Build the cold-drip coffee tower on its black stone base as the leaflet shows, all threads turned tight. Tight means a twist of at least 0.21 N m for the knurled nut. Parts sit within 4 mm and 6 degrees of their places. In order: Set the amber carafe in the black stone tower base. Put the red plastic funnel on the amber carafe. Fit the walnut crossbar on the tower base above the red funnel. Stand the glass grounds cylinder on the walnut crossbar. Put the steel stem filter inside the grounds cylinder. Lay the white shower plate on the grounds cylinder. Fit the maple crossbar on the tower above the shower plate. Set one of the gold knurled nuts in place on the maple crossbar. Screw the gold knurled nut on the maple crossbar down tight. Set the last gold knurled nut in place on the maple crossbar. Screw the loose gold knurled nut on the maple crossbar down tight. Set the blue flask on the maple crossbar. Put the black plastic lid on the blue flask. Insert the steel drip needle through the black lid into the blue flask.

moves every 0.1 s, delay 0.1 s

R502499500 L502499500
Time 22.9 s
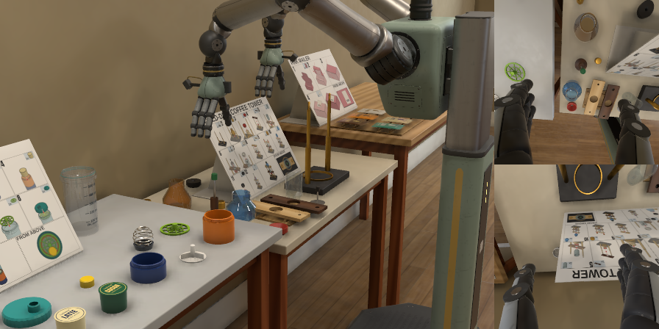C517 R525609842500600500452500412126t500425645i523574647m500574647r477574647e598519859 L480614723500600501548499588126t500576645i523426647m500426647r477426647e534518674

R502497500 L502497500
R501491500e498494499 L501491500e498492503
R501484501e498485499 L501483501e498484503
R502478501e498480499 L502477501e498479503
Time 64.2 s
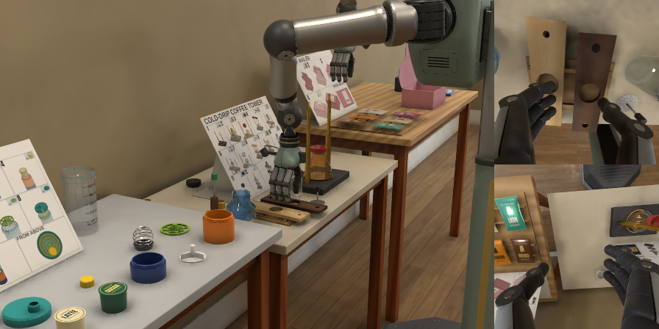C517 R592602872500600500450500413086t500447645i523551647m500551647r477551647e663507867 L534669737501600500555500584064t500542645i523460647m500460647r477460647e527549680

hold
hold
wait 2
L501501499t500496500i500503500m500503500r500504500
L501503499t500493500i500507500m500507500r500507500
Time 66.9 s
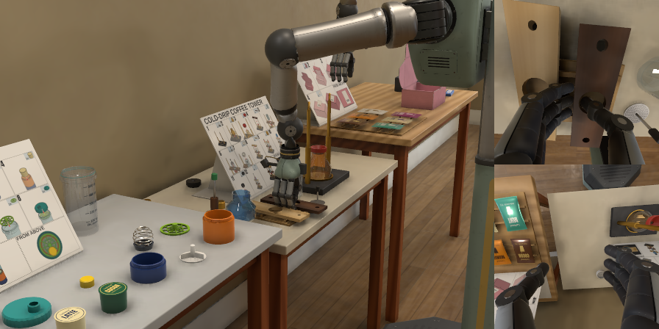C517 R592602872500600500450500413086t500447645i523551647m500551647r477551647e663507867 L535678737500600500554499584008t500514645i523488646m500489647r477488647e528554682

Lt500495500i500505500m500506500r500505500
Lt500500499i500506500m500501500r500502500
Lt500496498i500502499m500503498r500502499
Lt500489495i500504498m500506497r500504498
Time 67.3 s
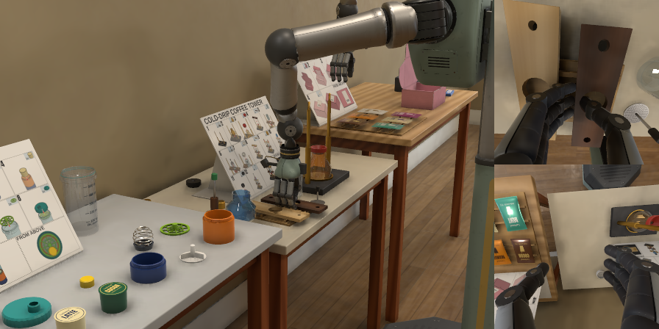C517 R592602872500600500450500413086t500447645i523551647m500551647r477551647e663507867 L535678737500600500554499584005t500514645i523491647m500491647r477490647e528554682

Lt500483492i500506496m500509496r500507496
Lt500483492
L500497500i500507497r500508497
L501485499m500509496
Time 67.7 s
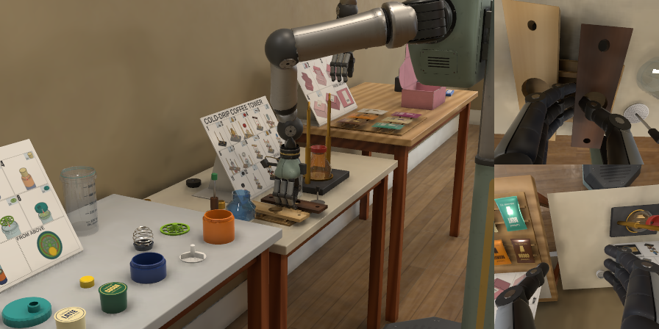C517 R592602872500600500450500413086t500447645i523551647m500551647r477551647e663507867 L535677737500600500554499584003t500512644i523491646m500491647r477491646e528554682

L501469499
R501499499 L500453499
L500442500
L501438500500499500500
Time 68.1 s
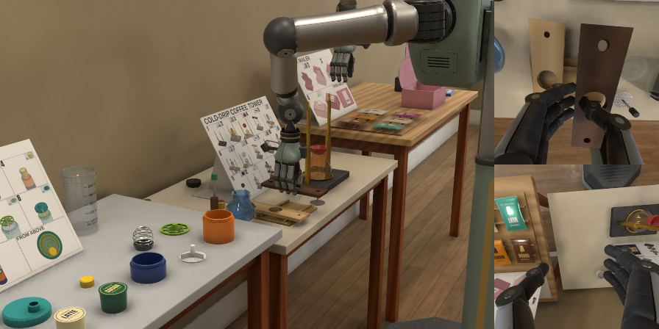C517 R592602872500600500450500413086t500447645i523551647m500551647r477551647e663507867 L535659737500600501554499584003t500512644i523491646m500491647r477491646e527543677

L502436502500498500500e501462491
L503437506499495500500e502463499
L504439512499490500500e502468503
L507441520500484499500e503469512
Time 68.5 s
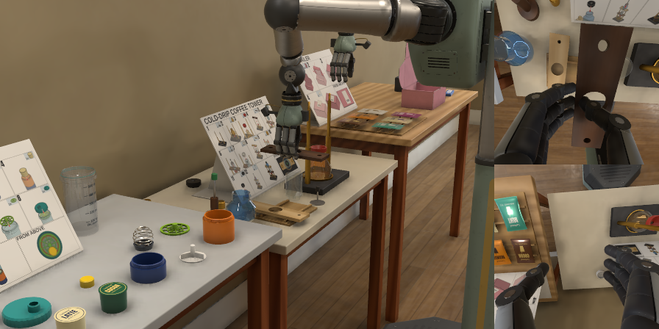C517 R592602872500600500450500413086t500447645i523551647m500551647r477551647e663507867 L536631740499600501547499588003t500512644i523491646m500491647r477491646e528527674

L510444528500479499500e505461524
L512449535499474500500e508456535
L514453540499470500500e511460541
L516459545500466500500e514465544
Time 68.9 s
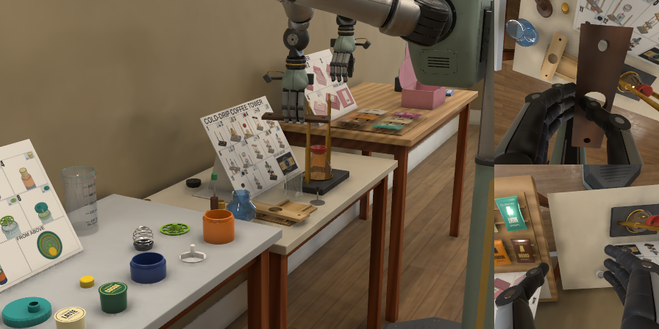C517 R592602872500600500450500413086t500447645i523551647m500551647r477551647e663507867 L541608755500600500510500599003t500512644i523491646m500491647r477491646e532510686

L517465548501463501500e515474545
L517470551501461501500e518478549
L518474554501459500500e520483551
L519481555501457500500e522490553
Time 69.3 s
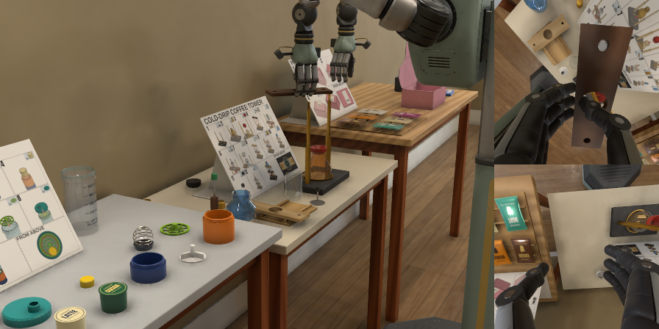C517 R592602872500600500450500413086t500447645i523551647m500551647r477551647e663507867 L549595778500600500453499589003t500512644i523491646m500491647r477491646e539499707

L519490553501458500500e524496552
L515506544501466501500e518508544
L511520532501475501500
L506526516501486500500
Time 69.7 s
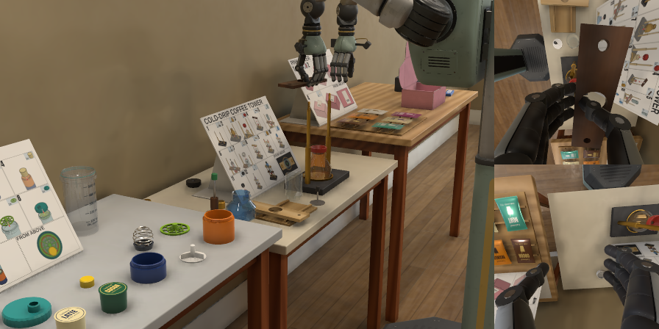C517 R592602872500600500450500413086t500447645i523551647m500551647r477551647e663507867 L556597798499600500416500553003t500512644i523491646m500491647r477491646e547502727

L502524504501494500500
L500514499
hold
L501499498
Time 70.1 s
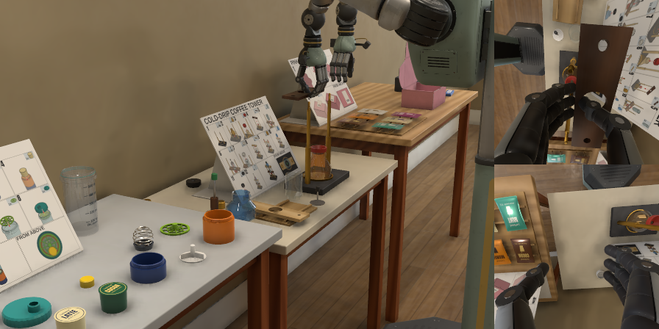C517 R592602872500600500451500413086t500447645i523551647m500551647r477551647e663507867 L556604800500600500413500549003t500512644i523491646m500491647r477491646e547506730

hold
hold
hold
hold
hold
